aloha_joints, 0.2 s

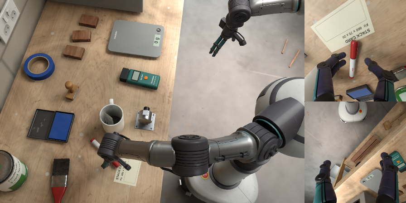R joints 143 -4 48 79 -25 -74 -40, 325 10 1079, 0 0 -100, 0 100 0, 83, tips 0 -50 96, 8 49 97, -8 49 97. L joints 156 56 -28 74 148 53 63, 259 517 942, 9 2 -100, -16 99 0, 32, tips 0 22 96, 8 -21 97, -8 -21 97. Torso joints 328. Camera 19 583 1848, 33 -29 -90, -60 -80 4
[2.729, 0.972, -0.491, 1.294, 2.579, 0.919, 1.100, 0.38, 0.000, 0.022, 0.096, 0.008, -0.021, 0.097, -0.008, -0.021, 0.097, 2.503, -0.062, 0.829, 1.381, -0.437, -1.286, -0.700, 1.00, 0.000, -0.050, 0.096, 0.008, 0.049, 0.097, -0.008, 0.049, 0.097, 0.328]

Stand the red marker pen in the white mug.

[2.723, 0.974, -0.486, 1.286, 2.582, 0.925, 1.100, 0.39, 0.000, 0.023, 0.096, 0.008, -0.021, 0.097, -0.008, -0.021, 0.097, 2.504, -0.062, 0.829, 1.382, -0.437, -1.285, -0.700, 1.00, 0.000, -0.050, 0.096, 0.008, 0.049, 0.097, -0.008, 0.049, 0.097, 0.328]
